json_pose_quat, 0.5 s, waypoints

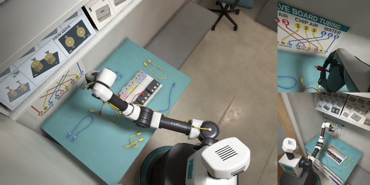R 671 -296 297, 13 21 -97, 72 -69 -6, 2, tips 18 34 106, 18 58 108, 7 44 66, -10 42 59, -22 41 53. Base. Camera 376 112 1272, 4 -41 -91, -98 -20 5
{"arm": {"position": [0.671, -0.296, 0.297], "rotation": [0.073, -0.915, -0.384, -0.100], "gripper": 0.002, "thumb": [0.018, 0.034, 0.106], "index": [0.018, 0.058, 0.108], "middle": [0.007, 0.044, 0.066], "ring": [-0.010, 0.042, 0.059], "little": [-0.022, 0.041, 0.053]}, "base": [0.000, 0.000, 0.000]}

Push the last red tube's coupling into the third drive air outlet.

{"arm": {"position": [0.764, -0.253, 0.320], "rotation": [-0.045, -0.796, -0.578, -0.176], "gripper": 0.000, "thumb": [0.019, 0.038, 0.105], "index": [0.019, 0.054, 0.106], "middle": [0.007, 0.045, 0.065]}}
